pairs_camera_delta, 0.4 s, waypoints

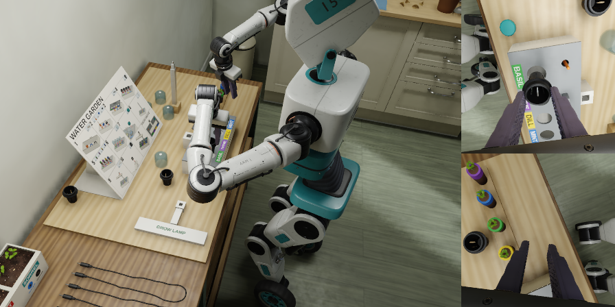R 1 -253 1661, 15 52 84, 73 52 -44, 30. L -72 -51 1427, 0 50 87, -97 -20 12, 41. Base. Camera 1148, 6 -70 -71

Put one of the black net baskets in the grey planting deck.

R: position x=+0 y=+0 z=+0 | L: position x=-2 y=+21 z=+22 rotation rx=+0.1 ry=+0.1 rz=-0.2 grip=-2
